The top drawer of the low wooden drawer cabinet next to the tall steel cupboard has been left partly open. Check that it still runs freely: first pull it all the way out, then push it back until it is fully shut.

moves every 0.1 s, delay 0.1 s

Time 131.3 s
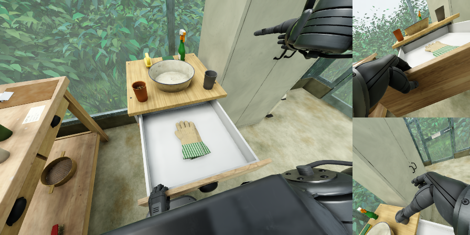C552 R570530354469538587595509530081t513490603i518589604m503590605r489590602l476588586e615512258 L491642267520589541535532412017t512476604i517451605m503442606r489442602l477442591e427615186

L484504561501499501500t506466484i500515493m501515494e501518540
L481504570e501519547
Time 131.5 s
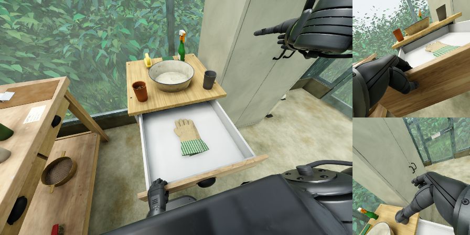C551 R570530354469538587595509530081t513490603i518589604m503590605r489590602l476588586e615512259 L489642274520589541535532412017t513477604i520452605m503443606r490442602l477443591e427617190

L480503575501499501500e501518551
L480503575501499501500e501516554
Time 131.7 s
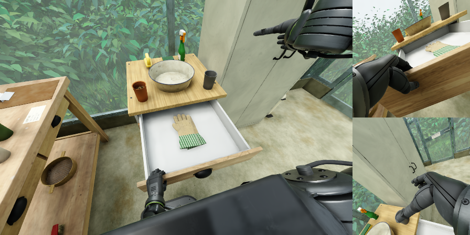C552 R570530354469538587595509530081t513490603i518589604m503590605r489590602l476588586e615512259 L486642283519589541535533412017t513477604i519451605m504443606r490442602l477443591e427620196

L480503574502499502500e501512555
L480503574e501509555
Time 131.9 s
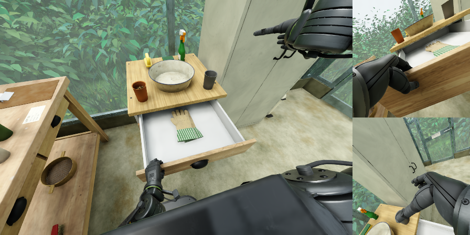C552 R570530354469538587595509530081t513490603i518589604m503590605r489590602l476588586e615512258 L482642297518589542534534412017t513477603i518451605m504443606r490442602l477443591e427623208

L480503574502498502500e501506555
L480502575502498502500e501503555
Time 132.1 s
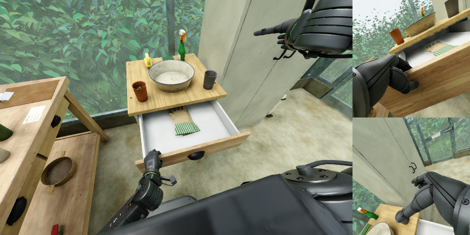C552 R570530354469538587595509530081t513490603i518589604m503590605r489590602l476588586e615512259 L480642305517589542534535413017t513476603i518451605m504443606r490442602l477443591e427624212

L479502575e501500555
L479502574502498502500e502497554
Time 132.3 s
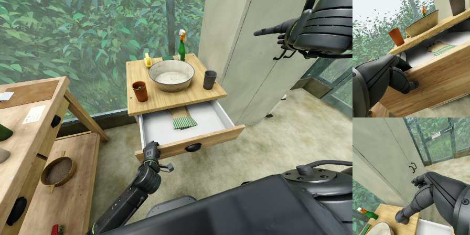C552 R570530354469538587595509530081t513490603i518589604m503590605r489590602l476588586e615512258 L477642316516589543534536413017t513476603i518451605m504443606r490442602l477443591e427625220

L479502574e503494553
L480502572503498502500e504492552
